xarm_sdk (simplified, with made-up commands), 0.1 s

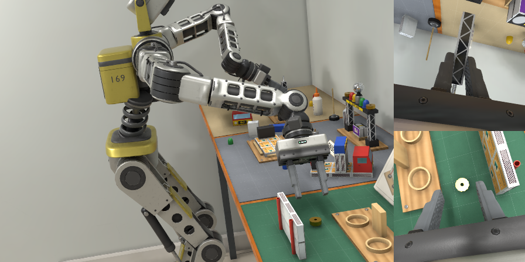R 352 -692 68, -4 -63 -78, -100 5 0, 47. L 488 64 123, 81 -1 -59, 0 100 0, 17. Base. Camera 73 -1685 542, 5 96 -29, 99 -9 -14
right.set_servo_cartesian([351.7, -692.5, 67.7, 179.8, -39.1, -92.9])
right.set_gripper_position(366)
left.set_servo_cartesian([488.3, 64.1, 122.6, -179.7, 54.1, 179.9])
left.set_gripper_position(133)
base.move(0.0, 0.0, 0.0)

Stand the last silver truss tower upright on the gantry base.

left.set_servo_cartesian([476.1, 64.5, 114.8, -179.8, 54.1, 179.9])
left.set_gripper_position(113)
